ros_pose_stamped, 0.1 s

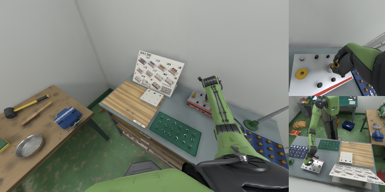R 497 -563 105, -2 -3 -100, 8 -100 3, 17, tips 15 30 124, 24 62 125, 6 62 125, -10 42 56. Base. Camera 126 -12 675, 63 -10 -77, -15 -99 0
pose: {position: {x: 0.4974, y: -0.5627, z: 0.1055}, orientation: {x: 0.999, y: 0.039, z: -0.011, w: 0.016}}
gripper: {position: 0.0171}
thumb: {thumb_x: 0.0148, thumb_y: 0.0299, thumb_z: 0.1240}
index: {index_x: 0.0242, index_y: 0.0615, index_z: 0.1252}
middle: {middle_x: 0.0060, middle_y: 0.0625, middle_z: 0.1246}
ring: {ring_x: -0.0099, ring_y: 0.0421, ring_z: 0.0560}
base: {forward: 0.0000, left: 0.0000, turn_left: 0.000}

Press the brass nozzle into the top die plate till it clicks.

pose: {position: {x: 0.4976, y: -0.5620, z: 0.1036}, orientation: {x: 0.999, y: 0.039, z: -0.012, w: 0.017}}
gripper: {position: 0.0021}
thumb: {thumb_x: 0.0162, thumb_y: 0.0454, thumb_z: 0.1196}
index: {index_x: 0.0225, index_y: 0.0520, index_z: 0.1222}
middle: {middle_x: 0.0056, middle_y: 0.0551, middle_z: 0.1218}
ring: {ring_x: -0.0099, ring_y: 0.0422, ring_z: 0.0560}
